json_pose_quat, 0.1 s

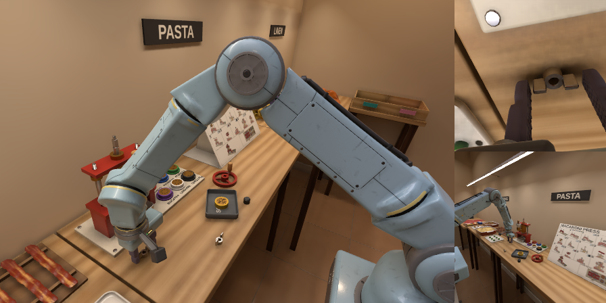R 600 131 21, 0 0 -100, 2 -100 0, 46. Base. Camera 266 385 528, 38 -79 -48, -88 -46 7
{"arm": {"position": [0.600, 0.131, 0.021], "rotation": [0.002, 1.000, 0.009, -0.001], "gripper": 0.046}, "base": [0.000, 0.000, 0.000]}

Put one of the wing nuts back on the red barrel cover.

{"arm": {"position": [0.600, 0.129, 0.021]}}
